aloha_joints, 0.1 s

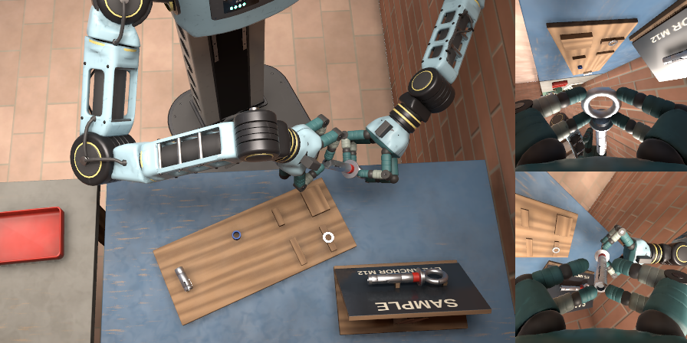R joints 48 35 -44 120 -105 87 138, 421 -23 231, 10 55 -83, -35 80 49, 25, tips 19 -21 110, 19 20 110, -19 13 106, -19 -13 105. L joints 30 53 -54 113 97 -33 -153, 451 39 136, 26 -86 -44, 96 17 24, 33, tips 19 25 110, 19 -24 110, -19 -21 110, -19 21 109. Torso joints 701. Base. Camera 708 -297 1228, -30 15 -94, 44 90 0
[0.527, 0.931, -0.936, 1.971, 1.686, -0.575, -2.673, 0.29, 0.019, 0.025, 0.110, 0.019, -0.024, 0.110, -0.019, -0.021, 0.110, -0.019, 0.021, 0.109, 0.841, 0.607, -0.765, 2.094, -1.830, 1.524, 2.406, 0.23, 0.019, -0.021, 0.110, 0.019, 0.020, 0.110, -0.019, 0.013, 0.106, -0.019, -0.013, 0.105, 0.701, 0.000, 0.000, 0.000]

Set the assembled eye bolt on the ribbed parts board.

[0.523, 0.934, -0.936, 1.974, 1.684, -0.569, -2.671, 0.16, 0.019, 0.013, 0.105, 0.022, -0.006, 0.098, -0.016, -0.009, 0.104, -0.017, 0.006, 0.096, 0.844, 0.614, -0.758, 2.100, -1.822, 1.530, 2.405, 0.32, 0.019, -0.026, 0.111, 0.019, 0.026, 0.111, -0.019, 0.020, 0.106, -0.019, -0.020, 0.105, 0.701, 0.000, 0.000, 0.000]
